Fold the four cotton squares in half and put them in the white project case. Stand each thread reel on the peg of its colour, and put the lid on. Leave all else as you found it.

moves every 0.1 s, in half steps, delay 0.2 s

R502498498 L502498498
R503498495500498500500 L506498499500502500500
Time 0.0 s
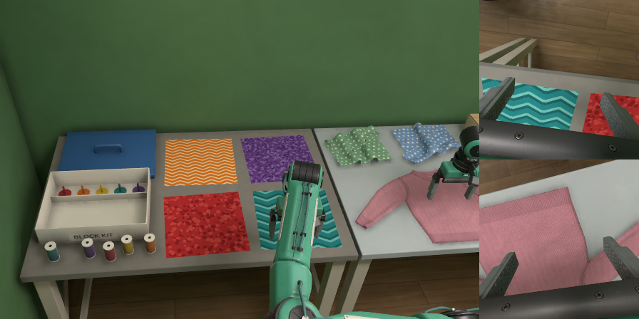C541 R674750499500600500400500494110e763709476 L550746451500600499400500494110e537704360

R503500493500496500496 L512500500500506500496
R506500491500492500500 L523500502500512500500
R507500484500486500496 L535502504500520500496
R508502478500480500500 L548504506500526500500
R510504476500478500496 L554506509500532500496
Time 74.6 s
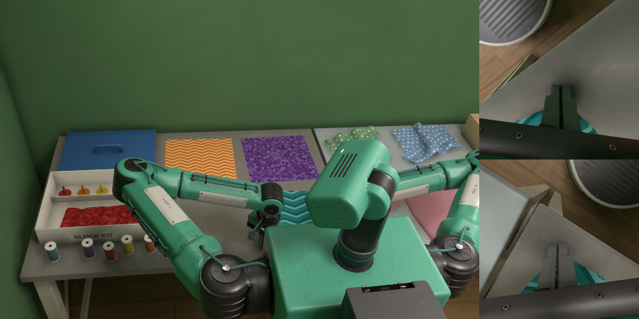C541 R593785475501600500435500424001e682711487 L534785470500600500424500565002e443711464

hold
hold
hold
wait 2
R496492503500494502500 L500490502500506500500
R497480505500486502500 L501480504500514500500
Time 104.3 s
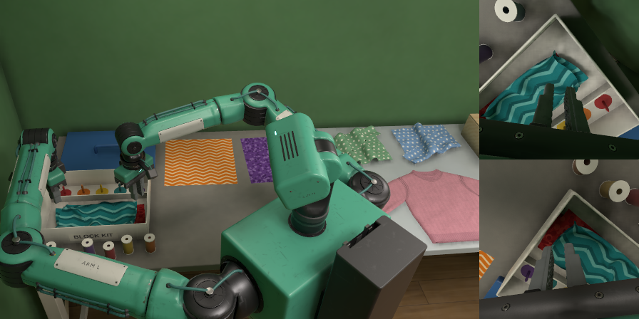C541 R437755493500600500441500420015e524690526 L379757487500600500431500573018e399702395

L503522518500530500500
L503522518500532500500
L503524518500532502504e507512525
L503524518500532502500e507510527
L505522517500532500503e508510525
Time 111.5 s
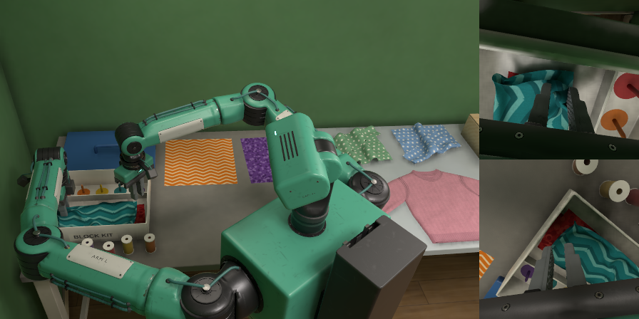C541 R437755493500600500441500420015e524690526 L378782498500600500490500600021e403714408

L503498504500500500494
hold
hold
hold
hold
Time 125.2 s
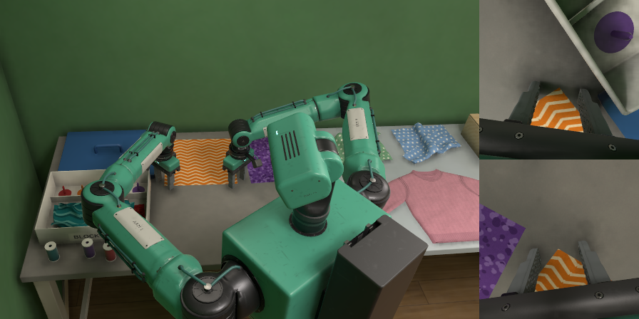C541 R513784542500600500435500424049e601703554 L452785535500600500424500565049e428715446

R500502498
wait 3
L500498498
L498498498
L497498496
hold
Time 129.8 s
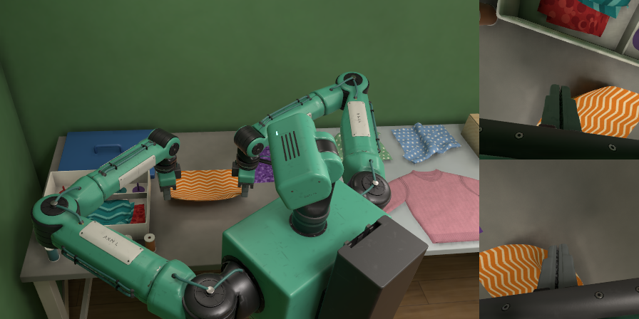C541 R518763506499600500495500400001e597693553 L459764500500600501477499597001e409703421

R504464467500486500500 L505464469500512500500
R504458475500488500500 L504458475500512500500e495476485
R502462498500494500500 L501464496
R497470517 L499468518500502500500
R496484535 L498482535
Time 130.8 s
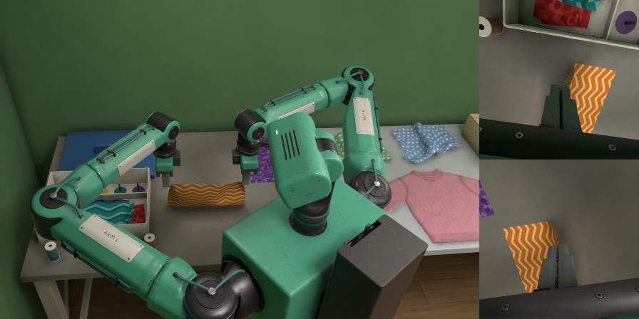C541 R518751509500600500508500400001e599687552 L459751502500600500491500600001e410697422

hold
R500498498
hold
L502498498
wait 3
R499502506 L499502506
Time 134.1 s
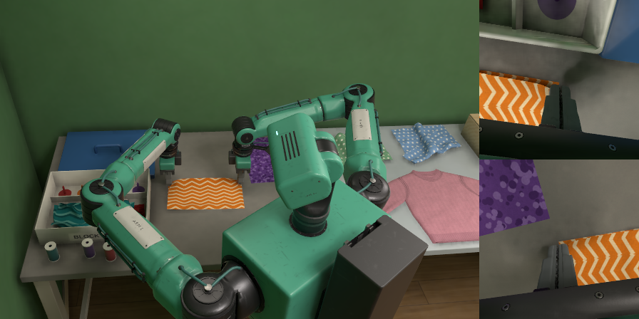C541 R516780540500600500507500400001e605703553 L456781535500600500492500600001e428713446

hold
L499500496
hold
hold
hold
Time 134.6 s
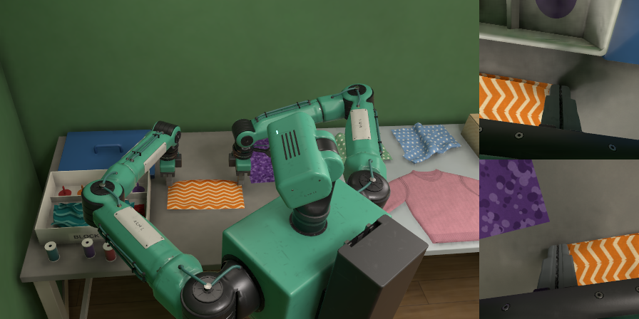C541 R516783540500600500508500400001e605703554 L456783535500600500492500600001e428714446

hold
R500498498500500500507 L502498498500500500506
hold
L500496498
R499496496
R499496496500500500510 L500496498500500500512
R500496498
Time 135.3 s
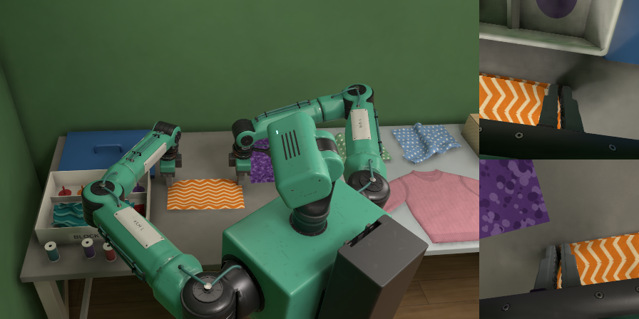C541 R516783540500600500507500400006e605703554 L456783535500600500492500600005e428714446

R500492498502500500508 L501492496500500500508
R500484498 L499484496
R499480496500496500506 L500480498500504500505
R501482496500488500500 L502482498500512500500
R502488498500480500504 L501488496500520500504
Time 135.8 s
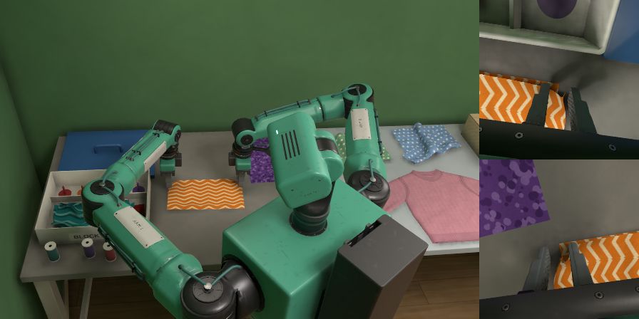C541 R516781540500600500508500400024e605703554 L456782535500600500492500600025e428714446

R501494496500472500500 L499494494500528500500
R499498496500466500504 L499498494500532500504
R499498496500466500500 L501500494500532500500
R501498496500466500504e496496501 L501500494500532500504e501498504
R501498494500466500500 L501498496500532500500
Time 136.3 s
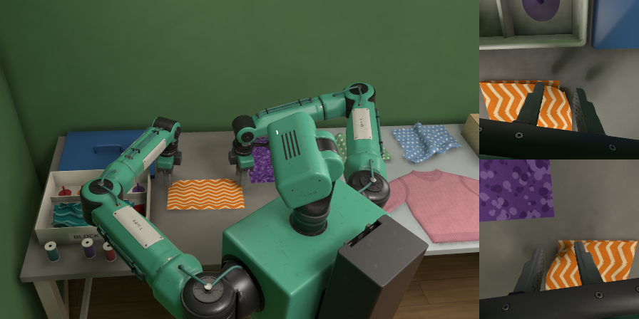C541 R516779540500600500529500404038e605702553 L456779534500600500514500599038e427713445

R499498494502466500504 L499496496500532500504
R499498496502466500500 L499498494500532500500
R501498496500466500504 L499498494500532500504
R501498496500466500500 L501498496500532500500
R501498496500470500500 L501498496500530500500
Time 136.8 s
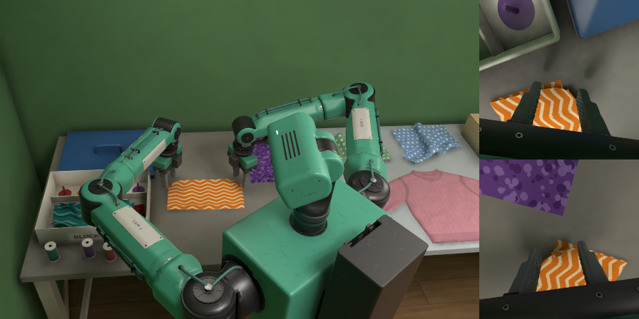C541 R516779539500600500559500419046e605702553 L456779534500600500544500590046e427712445

R499498496500478500500 L499498496502522500500
R499498496500486500500 L499498496502514500500
hold
L499498496500500500503
hold
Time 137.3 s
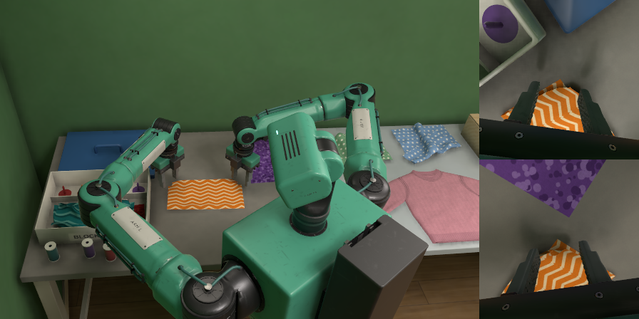C541 R516779539500600500577500436050e605702553 L456779533500600500564500577050e426713444

hold
hold
hold
R501496494500508500500 L501496494500492500500
R502494487500516500500e496492501 L502496487500484500500e496492501
R501492482502526500500 L501494482500474500500
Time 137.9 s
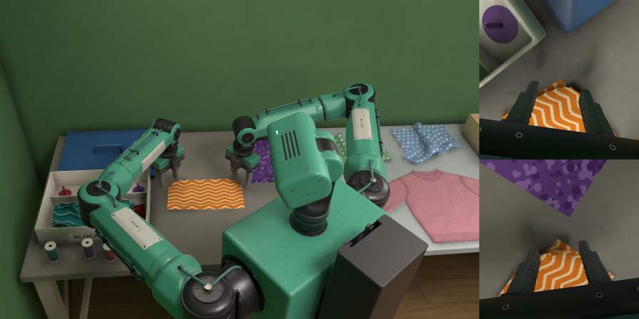C541 R516779539500600500577500436050e605702553 L456779533500600500564500577053e426713444

R502492477502534500500 L500492478500466500497
R504492477500536500500 L500490476500464500500
R504492477500536500500 L500492476500464500500
R502492477500538500500 L502492477500464500500
R502492477500538500500 L502492475500462500500
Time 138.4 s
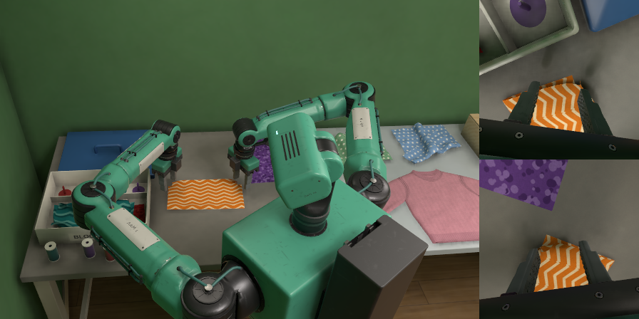C541 R517777534500600500558500418050e605701553 L456778529500600500542500591050e423711441

R502492477500536500500e496492501 L500492476500462500500
R502492477500536500497 L500492476500464500500e488492488
R502494477500536500500 L500492476500464500500
R504494475500536500500 L502494477500464500500
R504498477500536500500 L502500477500464500500
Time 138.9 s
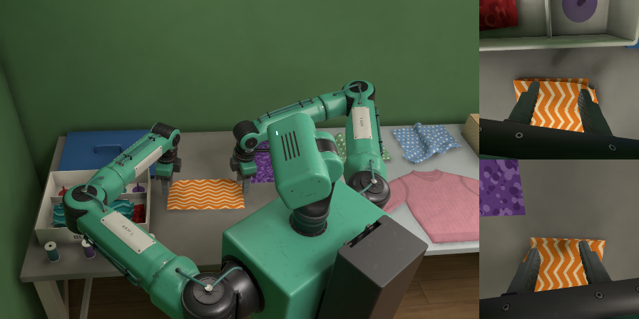C541 R518776529500600500525500403047e604700553 L456776523500600500507500600050e419710437

R502502477500536500500 L502502477500464500500
R500504478498536500500 L502504477500464498500
R500504478498536500500 L502506477502464498500
R502506477500536500500 L500506476500464500500e490500488
R502506477500538500500 L500506476500462500500e492496491
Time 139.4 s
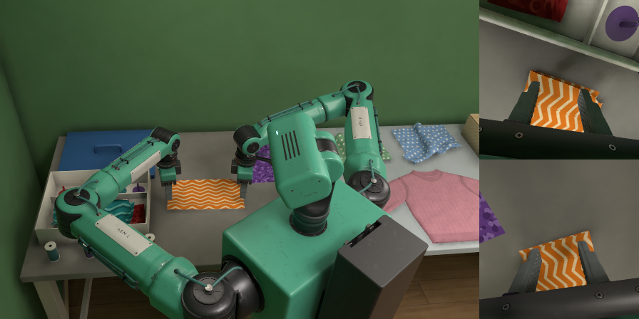C541 R518776523500600500490500400047e603700554 L457776517500600500472500596050e416710433

R502504477500538500500 L502504477500462500500
R502504477500536500500 L502506477500464500500
R502506477500536500500e490500502 L502506477500464500500
R502506479500536500500e490498502 L502506479500464500500
R501502484500528500500 L501504482500472500500
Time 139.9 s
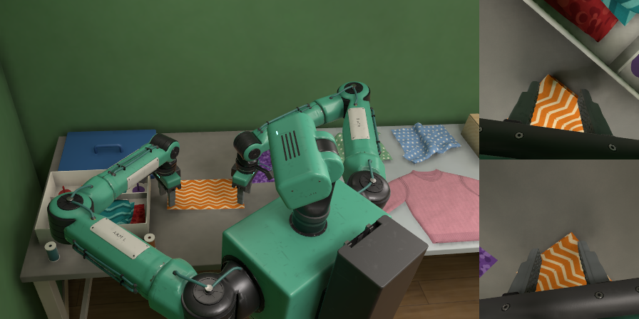C541 R519778517500600500456500410047e601702554 L457778511500600500440500580050e413710429

R502502487500520500500 L500502486500480500500
R503502491 L501500492500490500500
R501500496500502500500
hold
hold
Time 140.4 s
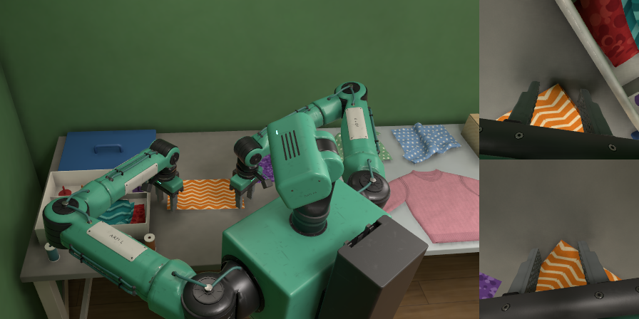C541 R519779514500600500436500423047e599702554 L457780507500600500423500564050e412711427

R501502496 L500502498
R501506492 L499506496
R502510489 L501510494
R502514489 L501512492
R501514492 L499512494
R501510496 L499512496
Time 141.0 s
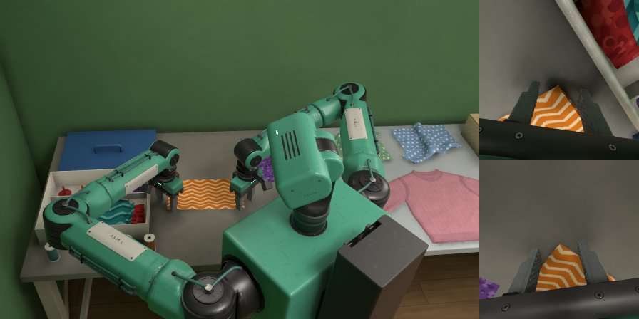C541 R519781513500600500436500423047e599703554 L457781507500600500423500564050e412711426

R500508498 L500510498
R500508498 L502510498
R500508498 L502508498
L500504498
R502502498
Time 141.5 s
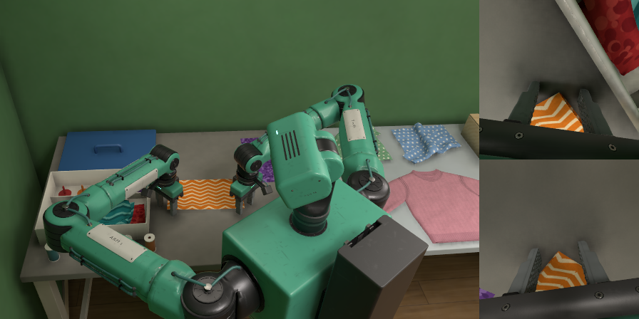C541 R519784512500600500436500423047e598705554 L457785506500600500423500564050e412713426

hold
hold
R502502498500500500493 L500500500500500500490
hold
hold
hold
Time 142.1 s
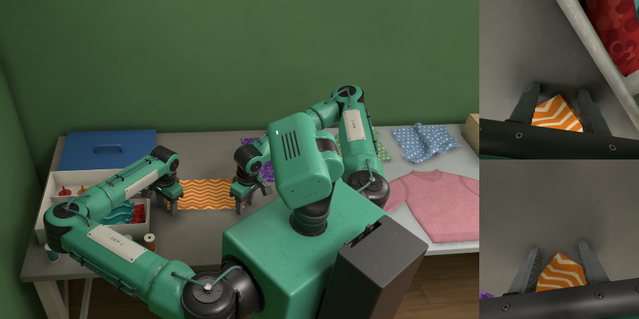C541 R519785512500600500436500423045e598705554 L457785506500600499423501564040e412714426

R500502498500500500492 L500500498502500502492
hold
hold
L502500500
R497500496500500500491 L502500500500500500492
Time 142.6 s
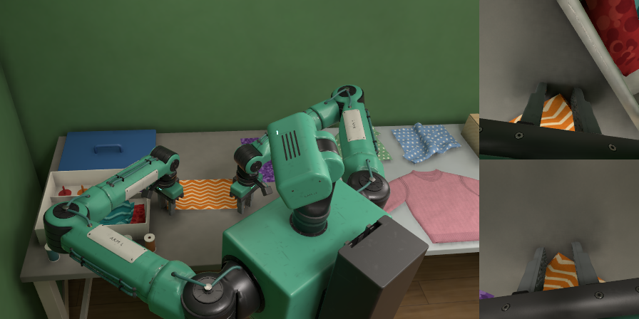C541 R519785512500600500436500423033e598705554 L457785506500600500423500564032e412714426

R495500497 L504500499
R496500499500500502492 L504500499500500500492
R494500499 L506500499
R494502499500500500493 L506500499502498500493
R493502497 L506500499
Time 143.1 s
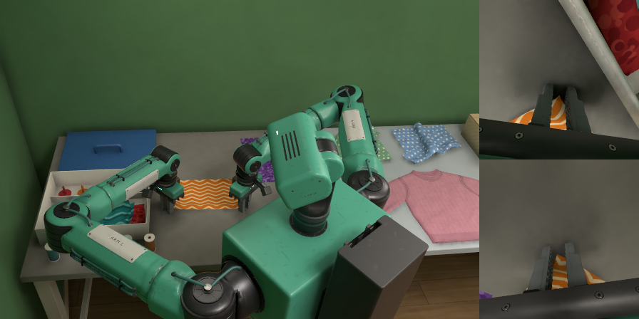C541 R519785512500600500436500423016e597705554 L458785506500600500423500564016e412714426

R493500497500500502495 L506500499500500500495
R493502497
L504500499
hold
hold
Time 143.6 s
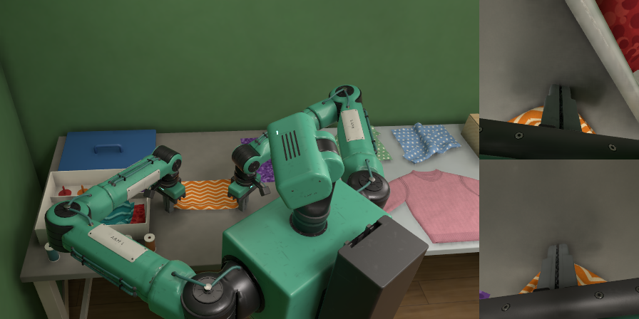C541 R518785511500600500436500423002e596705554 L459785506500600500423500564002e412714427

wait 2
R498496500 L502496500
R498492500 L502490500
R500482500 L500480500500502500500
R500472502500498500500 L500470500500504500500
R501464504502496500500 L500464500500506500500
R501462504502496500500e506476499 L498462500500506500500e499478504
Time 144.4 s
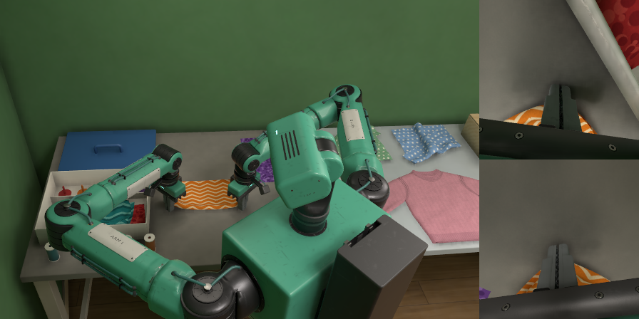C541 R517783512500600500436500423002e597705554 L459783507500600500424500564002e412713427

R501458504500496500500e510474498 L498458502500506500500
R501456504500496500500 L498456502
R501452504500496500500 L500452502500504500500
R500446502500496500500 L498446502502506500500
R498442502500496500500 L498442500500506500500
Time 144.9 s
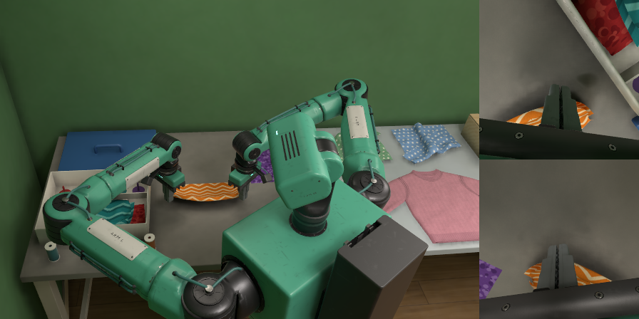C541 R518772514500600500439500421002e599699554 L459773508500600500427500568002e412707427

R498442502500494500500 L496440501500504500500
R496442501500494500500 L496440501500504500500e504468501
R494440501500496498500e497468494 L496440501500504500500e502466498
R490440500500496498500 L491440497500504500500
R481442497502494500500 L481442495500504500500
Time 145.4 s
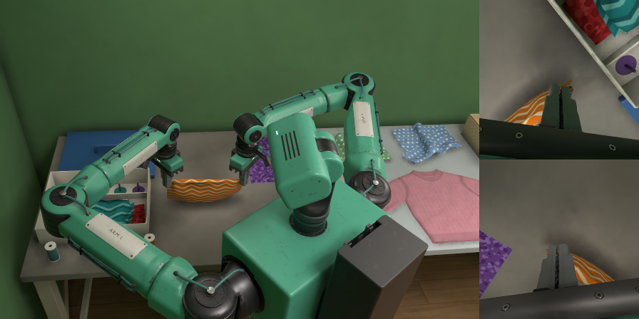C541 R517757515499600500443499418002e601692553 L458757509500600500430500572002e413699427

R471446495 L470446493500504500500
R462448493500496500500 L460446491500504500500
R453450488500496500500 L453450488
R447456487500496500500 L449456487500502500500
R443468486500496500500e439476490 L443468486e487488474
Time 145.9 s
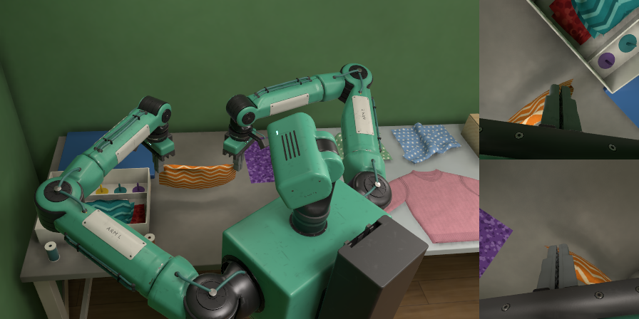C541 R511741515500600500447500415002e596684551 L451742508500600500433500574002e412693424

R439480487 L438480485e487492472
R434490485 L434490483e487498472
R432498484 L432496482
R432500484 L432500482
R430500484 L430500482
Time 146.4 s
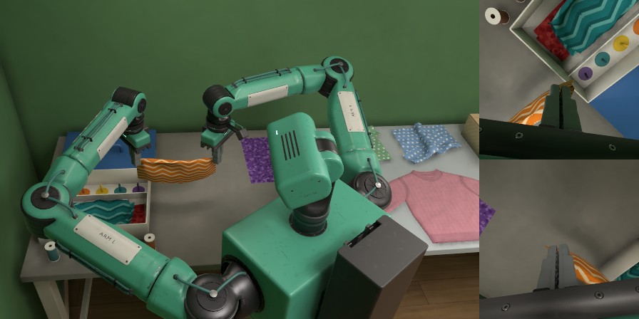C541 R494734511500600500449500414002e579678549 L435734505500600500434500575002e408689416

R430502482 L430500484
R432502482500498502500 L432500484
R432502484e435500477 L432500484e493502481
R432500484e434498473 L432500484
R432500484e434504471 L432500482
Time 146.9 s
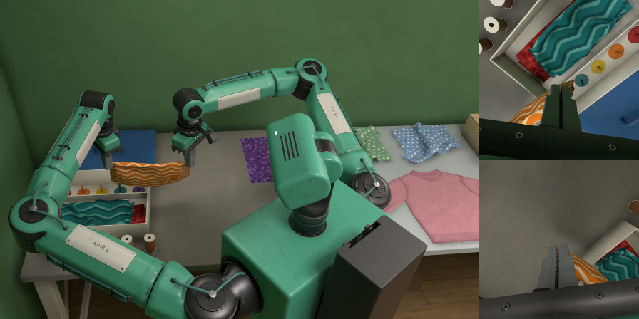C541 R474735507500600500449500414002e559679544 L415735501500600500434501575002e405692408

R432502484e436506469 L432502482
R432500486 L432500484
R432500486 L432500484
R432500484 L434500483
R434502483 L434500485
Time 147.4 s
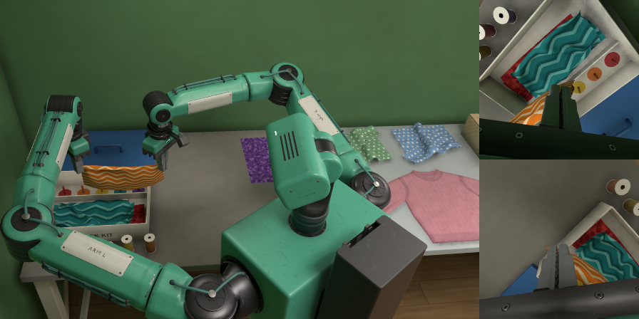C541 R454735503500600500449500414002e541679536 L395736496500600499434501575002e403693404

R441502486 L441500486
R452500490 L451500488
R466498494 L468498491
R481498495 L483496495
R493498497 L494496499
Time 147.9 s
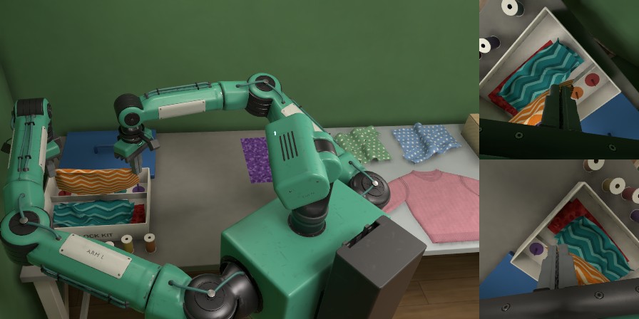C541 R436736499500600500449500414002e526682525 L377737492501600499434501575002e402694403

Le503498508
hold
hold
hold
hold
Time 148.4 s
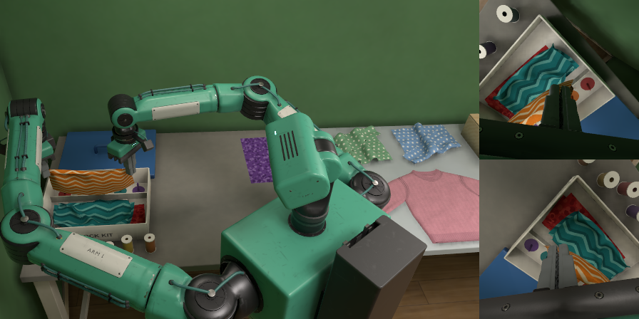C541 R433736499500600500449500414002e524682523 L374736492500600500434500575002e402694403

R504498501
R507498503 L506498501
hold
R504498499
hold
hold
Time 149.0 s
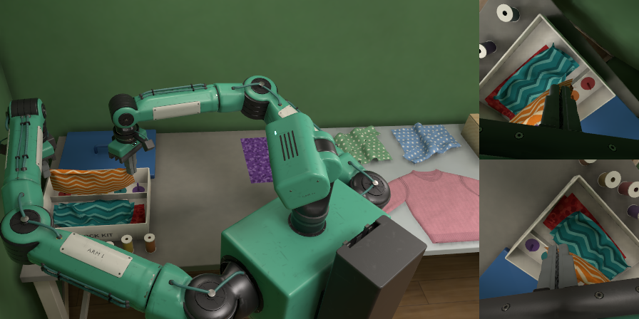C541 R434736499500600500449500414002e524682523 L375737492500600499434500575002e402694403

hold
hold
R503504506 L503502506
R502512514 L500510514
R500522524e498512502 L500520522
R499526531 L499526529
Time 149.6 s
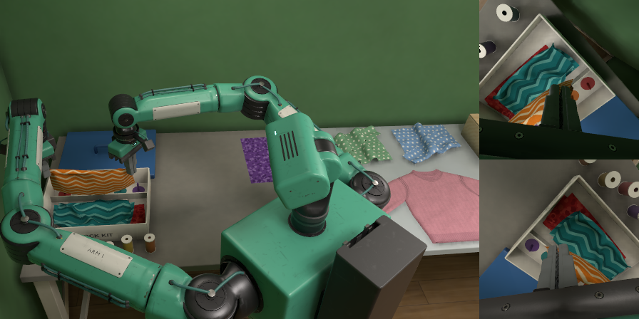C541 R434736499500600500449500414002e524683524 L375737492500600500434500575002e403694404

R497526531 L499528531
R499528531 L499526531
R500528524 L501526526502500502500
R499526518 L501526518
R501524504 L500526502500498500500e504510513
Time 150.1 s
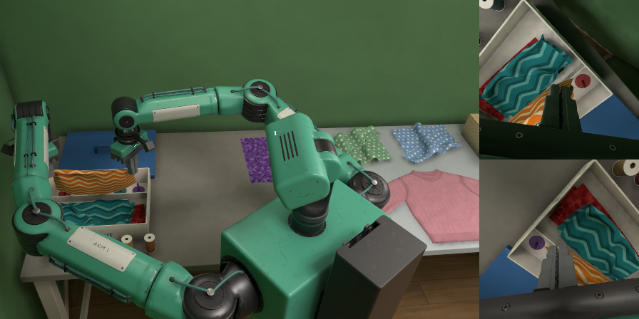C541 R433744507500600500449500414002e524687525 L373744500500600499434501575002e405698412

R505524491500502500500 L503524491500498500500
R505524483 L505520485
R505522481 L507522481500498500500
R504522479500502500500 L506522479500496500500
R506522479 L506522477
